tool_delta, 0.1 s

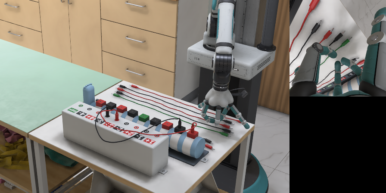R 292 958 1616, -1 100 0, -70 -1 -72, 18, tips 0 -17 133, 113 -37 129, 10 13 133, -10 14 133, -113 -37 129. Base. Camera 1006, 1 46 89, 100 -1 0

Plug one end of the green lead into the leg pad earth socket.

R501500503500500500501t500500499i499500501m500500500r500500500l500500500 B500500500
